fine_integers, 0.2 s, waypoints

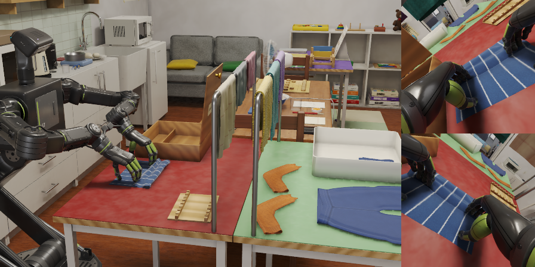R 469 -92 799, 10 14 -99, 99 7 11, 54, tips 15 11 125, 21 79 126, 4 79 125, -13 80 122, -27 82 109. L 472 62 799, 12 -13 -98, -99 5 -13, 55, tips 15 -11 124, 21 -80 125, 4 -82 125, -13 -80 122, -28 -82 109. Base. Camera 1136 -1748 1527, -22 93 -30, 97 22 -1
46882,-9180,79898,-21079,-22876,-2648,5372,1482,1058,12471,2107,7916,12561,389,7943,12525,-1265,8016,12200,-2711,8200,10948,47171,6239,79901,-21430,22807,-2747,5504,1476,-1055,12397,2099,-7952,12540,396,-8166,12480,-1285,-7983,12191,-2779,-8223,10940,0,0,0

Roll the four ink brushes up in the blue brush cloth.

47109,-9133,79716,-21085,-22889,-2667,5453,1465,1226,12421,2108,7744,12560,390,7975,12526,-1266,7571,12197,-2707,7810,10947,47193,6300,79705,-21388,22790,-2804,5178,1493,-1609,12447,2100,-7738,12539,397,-8234,12535,-1286,-7595,12189,-2777,-7823,10938,-39,0,-1
